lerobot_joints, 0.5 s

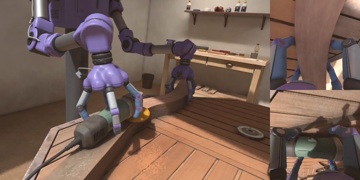R joints 35 23 69 66 -116 -18, 704 -442 110, 20 11 -97, 63 75 21, 129, tips 0 -75 179, 75 0 179, 0 74 179, -74 0 178. L joints 36 -8 63 37 -123 102, 680 179 40, 0 0 -100, -57 -82 0, 116, tips 0 63 178, 74 -2 179, 4 -73 179, -60 5 178. Camera 1076 -898 398, -52 80 -30, 82 57 9
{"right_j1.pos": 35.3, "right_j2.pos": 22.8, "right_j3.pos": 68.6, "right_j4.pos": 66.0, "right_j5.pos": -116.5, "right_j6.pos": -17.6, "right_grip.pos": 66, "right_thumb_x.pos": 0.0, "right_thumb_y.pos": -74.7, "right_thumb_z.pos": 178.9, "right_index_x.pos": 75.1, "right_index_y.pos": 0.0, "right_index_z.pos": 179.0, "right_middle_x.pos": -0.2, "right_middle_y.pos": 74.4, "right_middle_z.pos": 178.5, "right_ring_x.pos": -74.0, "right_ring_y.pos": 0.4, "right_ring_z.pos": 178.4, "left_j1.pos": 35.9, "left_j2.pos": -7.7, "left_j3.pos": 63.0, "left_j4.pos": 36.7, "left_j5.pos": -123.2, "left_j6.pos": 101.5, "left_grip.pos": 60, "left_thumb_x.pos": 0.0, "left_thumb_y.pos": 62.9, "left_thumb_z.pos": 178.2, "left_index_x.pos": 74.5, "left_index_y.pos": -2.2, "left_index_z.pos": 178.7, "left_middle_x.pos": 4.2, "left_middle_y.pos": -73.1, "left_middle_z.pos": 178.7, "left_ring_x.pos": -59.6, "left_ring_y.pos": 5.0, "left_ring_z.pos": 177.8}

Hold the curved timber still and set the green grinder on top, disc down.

{"right_j1.pos": 36.0, "right_j2.pos": 24.5, "right_j3.pos": 73.0, "right_j4.pos": 72.0, "right_j5.pos": -123.9, "right_j6.pos": -11.7, "right_grip.pos": 87, "right_thumb_x.pos": 0.0, "right_thumb_y.pos": -95.4, "right_thumb_z.pos": 179.1, "right_index_x.pos": 94.7, "right_index_y.pos": 0.0, "right_index_z.pos": 179.0, "right_middle_x.pos": -0.2, "right_middle_y.pos": 94.4, "right_middle_z.pos": 178.6, "right_ring_x.pos": -95.1, "right_ring_y.pos": 0.4, "right_ring_z.pos": 178.4, "left_j1.pos": 35.9, "left_j2.pos": -7.5, "left_j3.pos": 63.2, "left_j4.pos": 37.0, "left_j5.pos": -123.5, "left_j6.pos": 101.9, "left_grip.pos": 64, "left_thumb_x.pos": 0.0, "left_thumb_y.pos": 68.3, "left_thumb_z.pos": 178.5, "left_index_x.pos": 80.0, "left_index_y.pos": -1.8, "left_index_z.pos": 178.9, "left_middle_x.pos": 4.7, "left_middle_y.pos": -78.5, "left_middle_z.pos": 178.9, "left_ring_x.pos": -64.9, "left_ring_y.pos": 4.5, "left_ring_z.pos": 177.9}
